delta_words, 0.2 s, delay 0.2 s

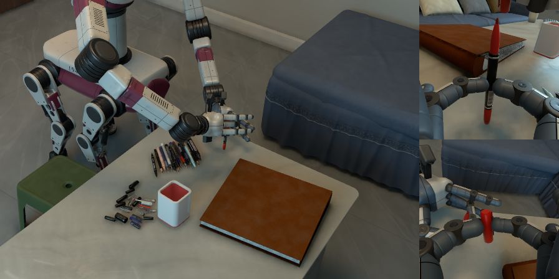R 134 1071 1497, 63 35 69, 77 -30 -56, 6, tips 0 -15 128, 23 78 145, 0 9 131, -23 78 145. L 133 1161 1538, 19 7 -98, -98 0 -19, 3, tips 0 13 129, 23 -89 140, 0 -8 132, -23 -77 145. Camera 1240, 4 61 79, 100 -6 0

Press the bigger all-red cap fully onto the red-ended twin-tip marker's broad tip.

R left 1 up 16 away 4 tipaway 14 cw 10 tipright 2 close 6t500505498i500500500m500488492r500500500 L left 1 down 5 near 18 tipaway 0 close 3t500492495i500499499m500512493r500500500
